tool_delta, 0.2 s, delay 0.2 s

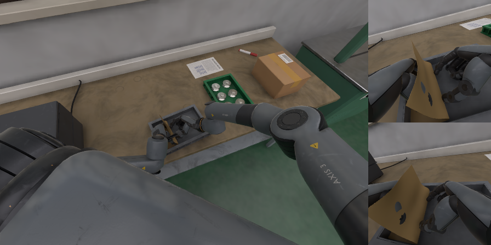R -43 696 362, -65 69 -31, -36 7 93, 33, tips 17 13 124, 27 81 125, 6 44 72, -13 40 64. L -76 704 346, 34 92 19, 55 -3 -83, 56, tips 17 3 124, 28 -96 125, 6 -44 75, -13 -40 67. Camera 1544, 0 86 51, 100 0 0

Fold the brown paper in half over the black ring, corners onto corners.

R503500501500500500501t500500500i500500500m500500501r500500500 L500500501501500500499t500499500m500500500r500500500
